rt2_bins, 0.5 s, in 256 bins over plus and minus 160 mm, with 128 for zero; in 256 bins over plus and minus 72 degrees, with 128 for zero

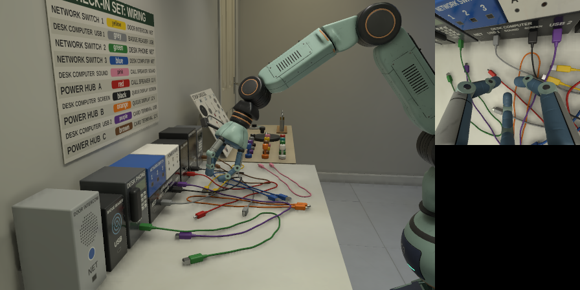R 578 96 93, 41 35 -84, -38 -78 -50, 28, tips 0 -22 147, 19 11 146, -19 11 147. Base. Camera 394 1000 381, 18 -96 -22, -98 -19 -1

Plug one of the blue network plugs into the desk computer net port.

0 86 96 121 136 142 186 205 128 128 128 128 128 128 128 128 128 128 128 128
